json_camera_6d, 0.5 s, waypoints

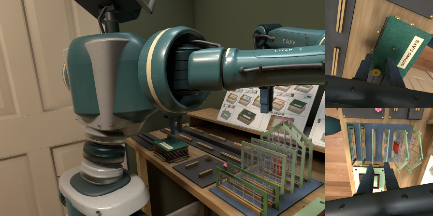R 312 1 627, 8 98 20, 70 -19 69, 22. L 66 109 990, 8 98 21, -80 18 -57, 32. Base. Camera 409, -7 -98 -20
{"right": {"position": [0.312, 0.001, 0.627], "rotation": [-0.710, -0.084, 0.699, 0.700, -0.195, 0.687], "gripper": 0.022}, "left": {"position": [0.066, 0.109, 0.990], "rotation": [0.596, 0.120, -0.794, -0.799, 0.184, -0.572], "gripper": 0.032}, "base": [0.000, 0.000, 0.000]}

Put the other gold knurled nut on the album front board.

{"right": {"position": [0.312, 0.000, 0.627], "rotation": [-0.710, -0.085, 0.699, 0.700, -0.195, 0.687], "gripper": 0.022}, "left": {"position": [0.139, 0.127, 0.910], "rotation": [0.990, -0.097, 0.100, 0.118, 0.194, -0.974], "gripper": 0.032}, "base": [0.000, 0.000, 0.000]}
